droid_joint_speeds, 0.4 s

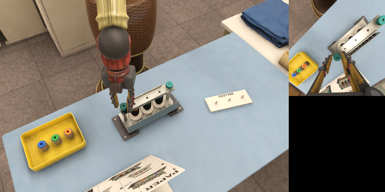R joints 3 25 30 78 0 45 12, 666 -30 148, 0 0 -100, 26 97 0, 36. Torso joints 262. Base. Camera 1100 -4 817, -56 6 -82, 12 99 0

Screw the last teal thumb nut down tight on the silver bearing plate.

[0.00, 0.01, -0.01, -0.01, 0.01, 0.01, -2.09, 0.73, 0.000, 0.000, 0.000, 0.000]
